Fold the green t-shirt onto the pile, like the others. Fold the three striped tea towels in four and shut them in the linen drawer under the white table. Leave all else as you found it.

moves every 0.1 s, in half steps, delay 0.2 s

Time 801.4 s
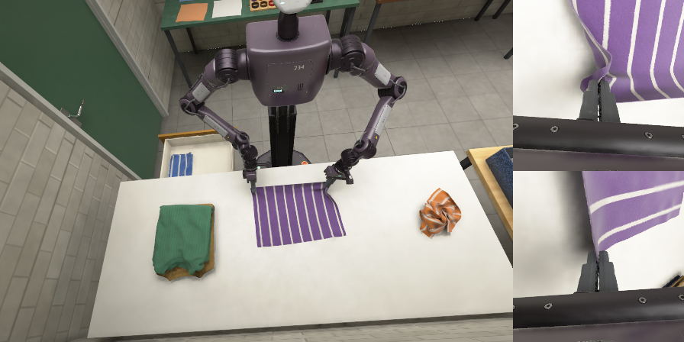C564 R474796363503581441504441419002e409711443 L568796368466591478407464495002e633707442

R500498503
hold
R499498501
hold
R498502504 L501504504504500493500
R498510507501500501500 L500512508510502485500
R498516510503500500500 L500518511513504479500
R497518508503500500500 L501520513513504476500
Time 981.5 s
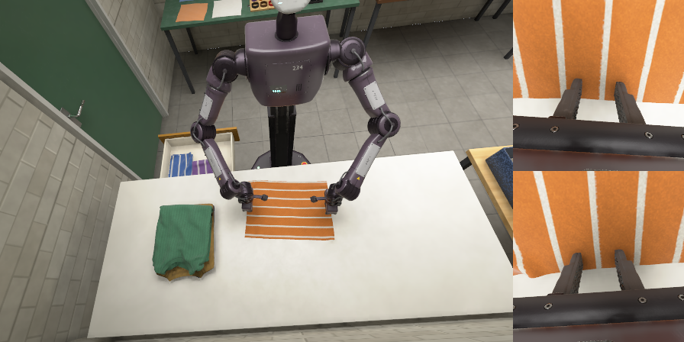C564 R468805346500600500495500400040e425716405 L567805340500600500505500600040e610702391

hold
hold
R500506503500500500492 L500506503500500500492
L500504503
hold
R500504503 L500506503
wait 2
R500506503500500500492 L500504503500500500492
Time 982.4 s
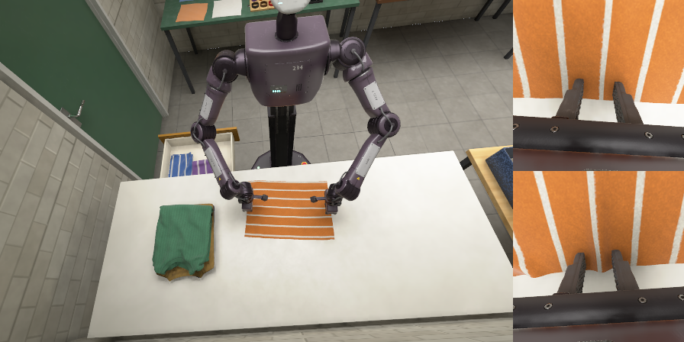C564 R468805346500600500495500400032e425716405 L567805340500600500505500600033e610702391

hold
L500506503
hold
R500504503500500500493 L500506503500500500493
hold
R500506503
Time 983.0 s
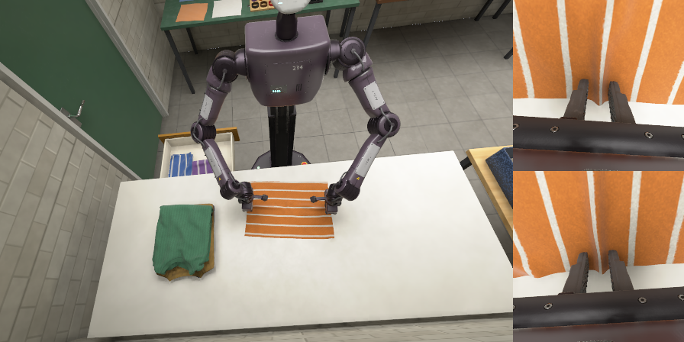C564 R468805346500600500495500400025e425716405 L567805340500600500505500600025e610702391

hold
R500506503500500500493 L500504503500500500492
hold
R500504503 L500506503
hold
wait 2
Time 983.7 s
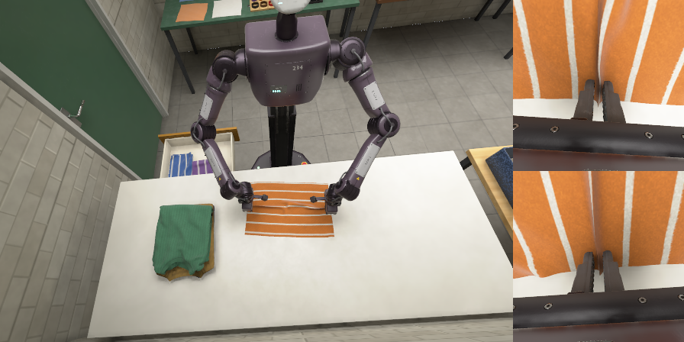C564 R468805346500600500495500400011e425716405 L567805340500600500505500600010e610702391

R500504503500500500496 L500506503501500501496
hold
R500504503500500500496 L500506503500500500500
R500506503500500500497
L501506504500500500497
hold
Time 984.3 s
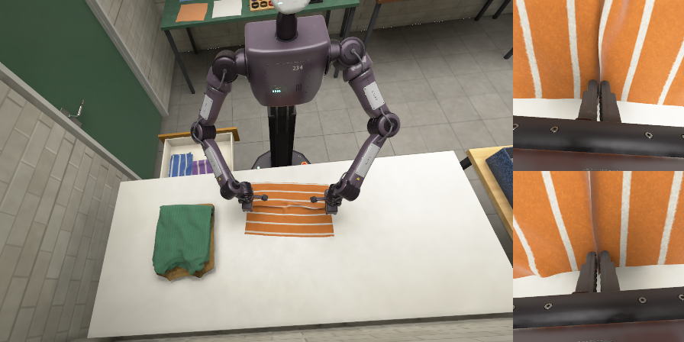C564 R468805346500600500495500400005e425716405 L567805340500600500505500600003e610702391

hold
hold
R498504504
hold
R498504504501500501497
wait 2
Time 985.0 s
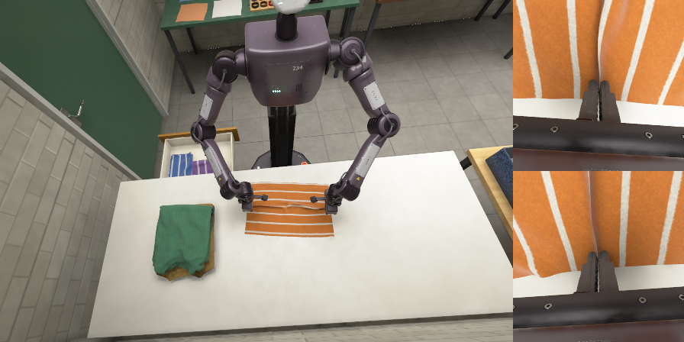C564 R468805346500600500495500400003e425716405 L567805340500600500505500600002e610702391

R497482500497500500500 L501482501497500500500
R497458497493502498500 L500458500492500500500
R499444493490502498500 L499444496490500501500
R499442496492500500500 L499444499492500500500
R497444494492500500500 L499444496492500500500
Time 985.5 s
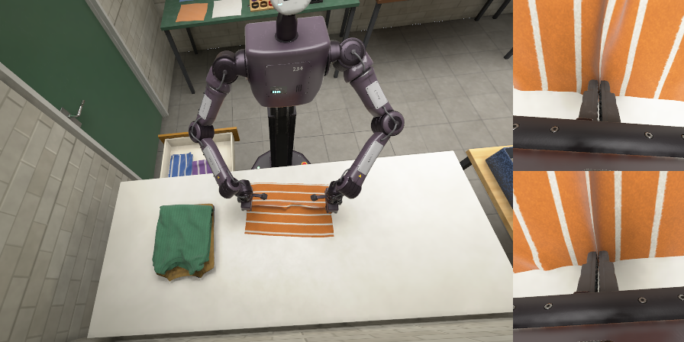C564 R468799345500600496494496400003e423716406 L567799339500600496505504600002e613700392

R497446491490500498500e482480493 L499444493490500498500
R498444480486498500500e473472490 L497444486486500500500
R496440467479498501500 L495442480479498501500
R495440466477498500500 L493440476476496501500
R495440466475496499500 L496438476476496498500
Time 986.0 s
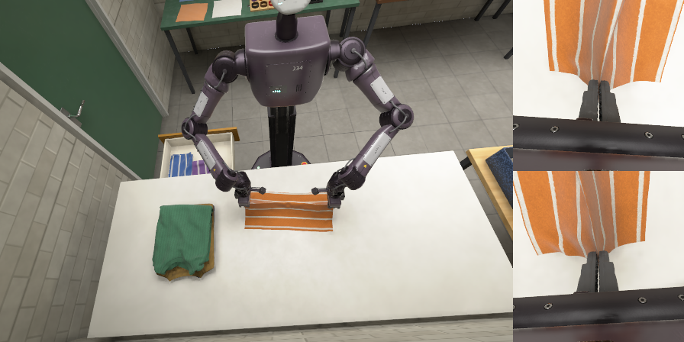C564 R467783340501599485495485401003e417711406 L566783336500599484505516599002e620695394

R495440466475496499500 L496438476476498498500
R495442463476498498500 L493442473476498501500
R495456452479498501500 L496458465479496501500
R497470439480496502500 L495472455480496502500
R500476434482496501500 L497478448480496502500
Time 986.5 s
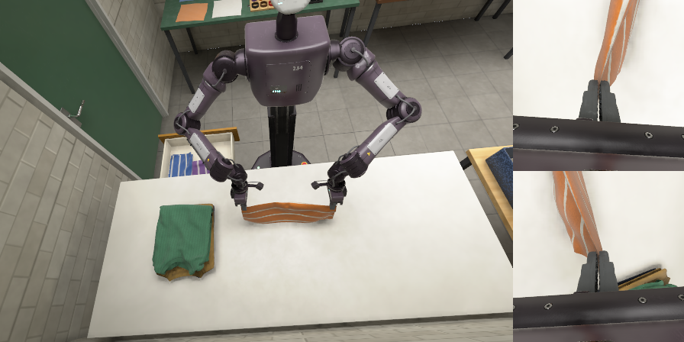C564 R466767330502593463498463407003e410705408 L565767328501593462502538593002e625691397

R499478435482496501500 L498478449482496501500
R497476436479496501500 L497476450482496501500
R494476442482496501500 L497476456482498501500
R495484466487498501500 L498484474487498501500
L500494494
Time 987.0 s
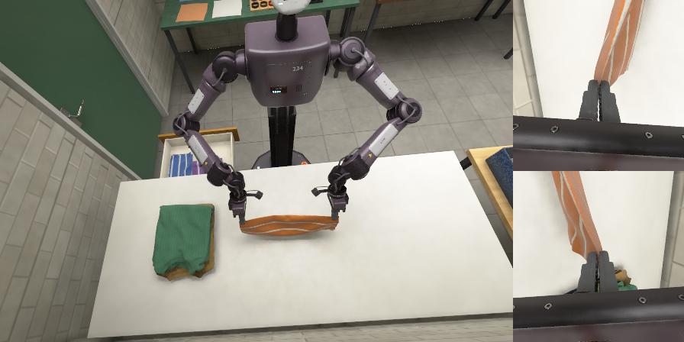C564 R466761313502586449501449414003e410704405 L564762315502586449498551586002e625690395

hold
hold
hold
hold
hold
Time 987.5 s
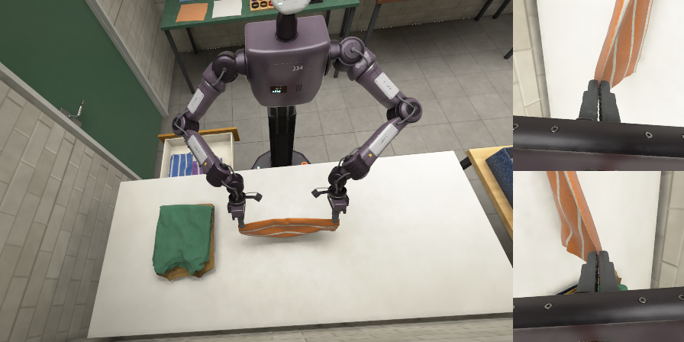C564 R465760308502583444503444417003e410703404 L564760311502583444497556583002e625690396

R501498501
hold
hold
hold
hold
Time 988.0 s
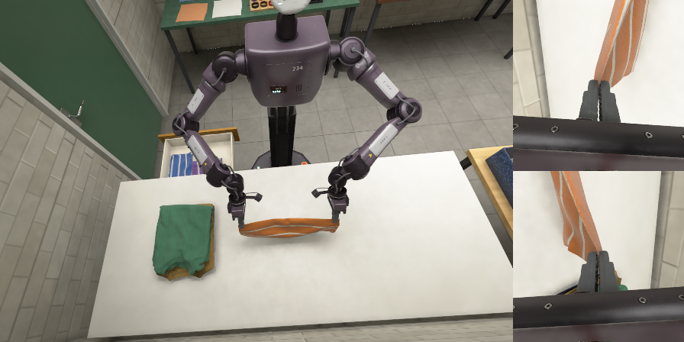C564 R465760308502583444502444417003e410703404 L564760311502583444497556583002e625690395

hold
hold
hold
hold
hold
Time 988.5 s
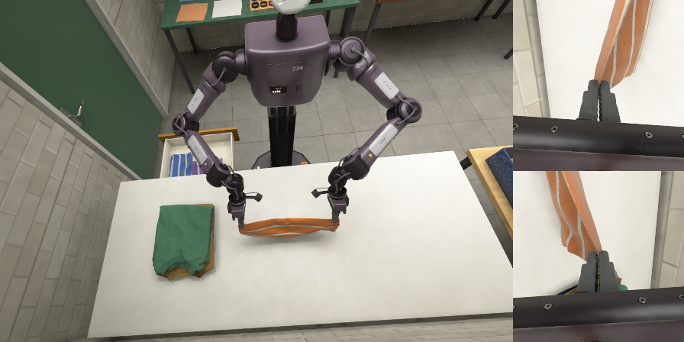C564 R465760308502583444502444417003e410703404 L564760311502583444497556583002e625690395

hold
hold
hold
hold
hold
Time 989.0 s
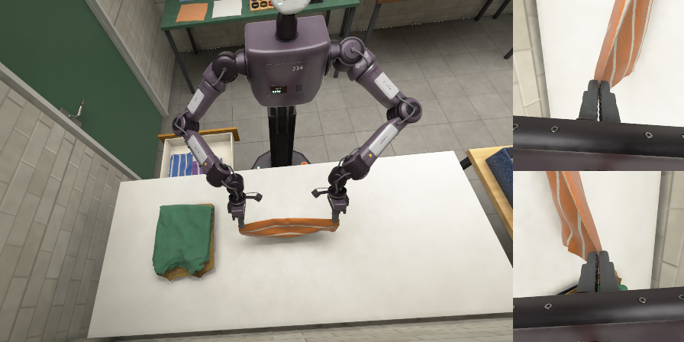C564 R465760308502583444502444417003e410703404 L564760311502583444497556583002e625690395

R500514503497500500500 L500514503497500500500e497500497
R501530504 L498532504496500498500e497506500
R501536504494498500500 L500536503494500500500e497508503
R501534507 L500534508494500500500
R498530527494500500500 L501530527
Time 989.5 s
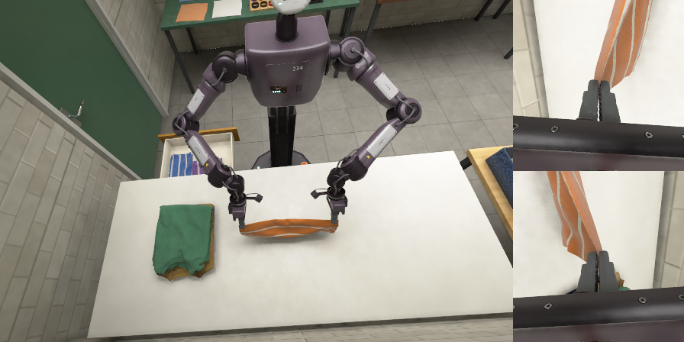C564 R465764308502582443503443418003e410703405 L563765312502582443497557582002e625690396

R498524547 L499524545497500500500
R497520555497500500500 L497518555496500501500
R499520554497500500500 L499520554
R499522545 L500524547497500500500
R499526540497500500500 L498526538
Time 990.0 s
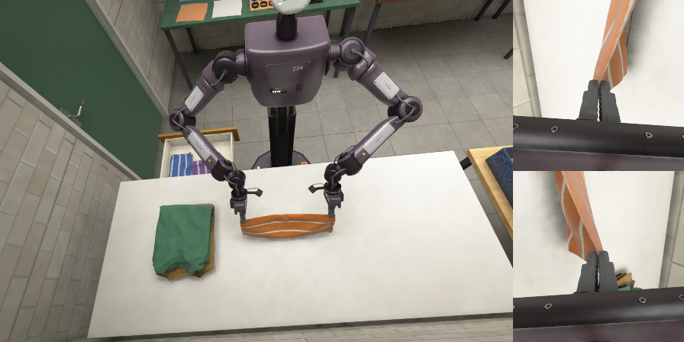C564 R465772318502580440503440420003e405702412 L563772321502580440497560580002e628692400

R499526537 L499526534
R498526535 L499526537497500500500
R499524537497500500500 L499524540
R501524538 L501524538497500500500
R498528535497500500500 L499528534497500500500
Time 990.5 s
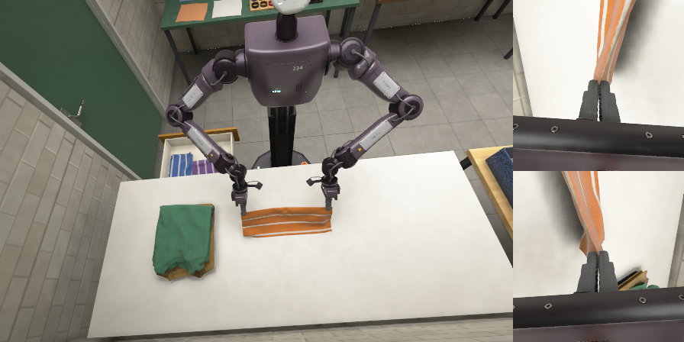C564 R464780328503579439503439421003e402701418 L563780332502579439497561579002e630693404

R498532530496500501500 L499532531497500500500
R499532528 L498532530497500500500e493506493
R501530530497500500500 L499530528496500498500
R499532531497500500500 L499530528496500498500
R499530531494500500500 L499532531496500501500
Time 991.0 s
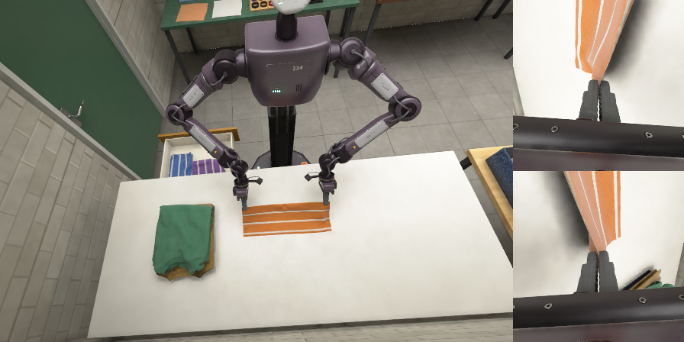C564 R464788337502578437503437422003e401701421 L562788341503578437497563578002e630694405

R499530528494500500500 L499532531496500501500
R499532528494500500500 L498532530494502500500
R499532528 L499532528494500500500
R499530528496500501500 L501530527494500500500
R500522523497500500500 L500522523
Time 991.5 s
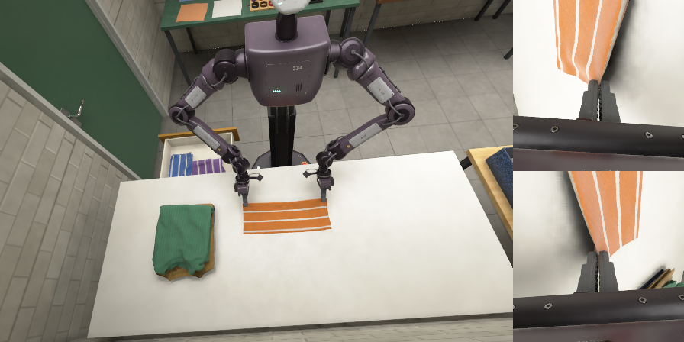C564 R464797345502575434503434425003e403704424 L562797348502575434498566575002e627698404

R502514517 L498514518
R498506510
hold
hold
R501498501
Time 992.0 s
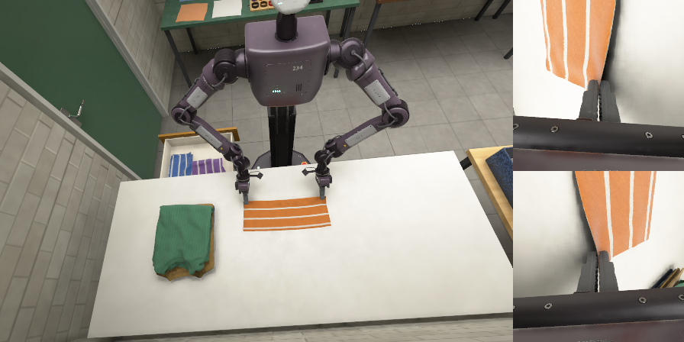C564 R464802349503575434503433425003e404706426 L562802353502574433498567574002e624701404

R501498501500500500512 L501498501500500500512
L500498503
R501496504 L500498506
R500496506497500500500 L500496506
R498498507 L501496507500498500500
R501496513 L501494513
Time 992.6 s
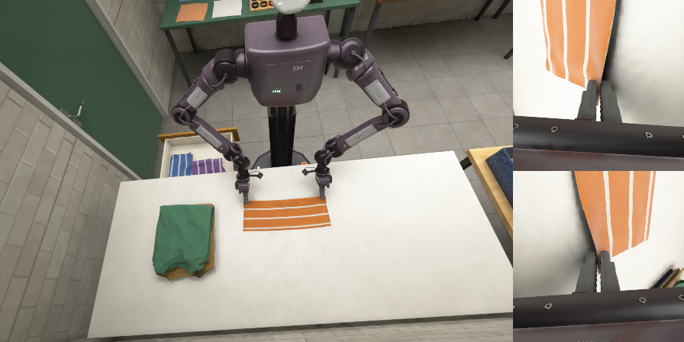C564 R464802349503575434503434425012e404706426 L562802353502574433498567574012e624701404

R501494521 L501494521
R499492525 L499494525
R501492527500500500508 L499492525500500500508
R498478521504500502500 L500478520506500500500e513484502
R500458514511500500516 L500458514511500500516e531468509
